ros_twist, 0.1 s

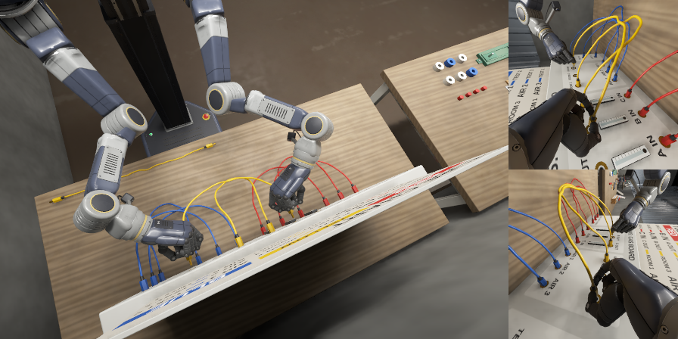R 724 -66 217, 76 1 -65, -1 100 0, 3, tips 17 35 107, 19 59 109, 7 46 61, -10 44 54, -22 43 50. L 720 223 218, 77 1 -64, -1 100 0, 2, tips 17 -35 107, 20 -58 109, 7 -46 61, -10 -44 54, -22 -43 50. Base. Camera 742 43 868, -24 20 -95, 39 92 9

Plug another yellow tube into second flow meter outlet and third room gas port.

right_twist: {linear: {x: 0.000, y: 0.000, z: 0.000}, angular: {x: 0.00, y: 0.00, z: 0.00}}
right_gripper: {position: 0.000}
right_thumb: {thumb_x: 0.000, thumb_y: 0.000, thumb_z: 0.000}
right_index: {index_x: 0.000, index_y: 0.000, index_z: 0.000}
right_middle: {middle_x: 0.000, middle_y: 0.000, middle_z: 0.011}
right_ring: {ring_x: 0.001, ring_y: -0.003, ring_z: 0.019}
right_little: {little_x: 0.000, little_y: 0.000, little_z: 0.000}
left_twist: {linear: {x: 0.000, y: 0.000, z: 0.000}, angular: {x: 0.00, y: 0.00, z: 0.00}}
left_gripper: {position: 0.000}
left_thumb: {thumb_x: 0.000, thumb_y: 0.000, thumb_z: 0.000}
left_index: {index_x: 0.000, index_y: 0.000, index_z: 0.000}
left_middle: {middle_x: 0.000, middle_y: 0.000, middle_z: 0.000}
left_ring: {ring_x: 0.000, ring_y: 0.000, ring_z: 0.000}
left_little: {little_x: 0.000, little_y: 0.000, little_z: 0.000}
cmd_vel: {linear: {x: 0.000, y: 0.000}, angular: {z: 0.00}}
